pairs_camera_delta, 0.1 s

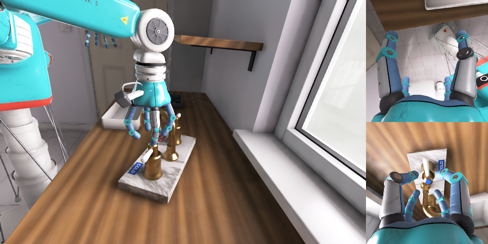R -76 25 417, -8 90 43, -37 -43 82, 48, tips 0 -31 123, 31 0 123, 0 31 124, -31 0 123. L -430 -408 933, -9 90 44, 67 38 -64, 126, tips 0 73 123, 73 0 123, 0 -73 123, -73 0 123. Base. Camera 379, 9 -89 -44

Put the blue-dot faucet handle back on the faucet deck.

R: position x=-13 y=+4 z=-49 grip=+23 thumb thumb_x=+0 thumb_y=-13 thumb_z=+0 index index_x=+13 index_y=+0 index_z=+0 middle middle_x=+0 middle_y=+13 middle_z=+0 ring ring_x=-13 ring_y=+0 ring_z=+0 | L: position x=+0 y=+0 z=-1 rotation rx=+0.0 ry=+0.0 rz=-0.1 | base forward=+0 left=+0 turn_left=+0.0
